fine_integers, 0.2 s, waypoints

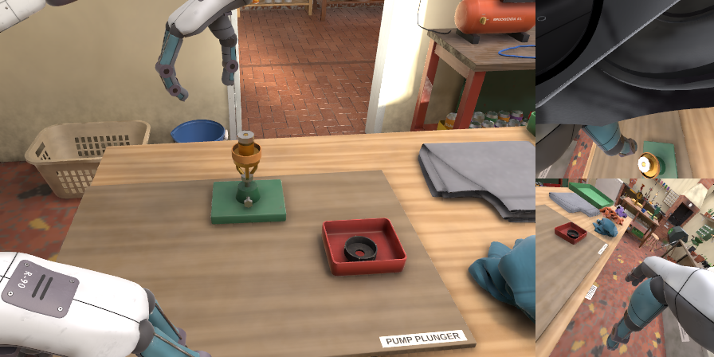R 684 -201 217, 0 0 -100, 100 0 0, 119, tips 21 -14 152, 30 130 154, 6 130 155. L 726 287 295, 1 0 -100, 86 51 1, 70, tips 21 -13 153, 34 -103 155, 9 -103 154. Camera 812 -402 581, 3 81 -58, 100 -3 0
68400,-20111,21665,22212,22211,18,11900,2128,-1357,15191,2994,12958,15361,574,13026,15452,72565,28651,29460,15590,27206,67,6992,2115,-1279,15328,3388,-10327,15467,919,-10295,15436

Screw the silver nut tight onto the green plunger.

done
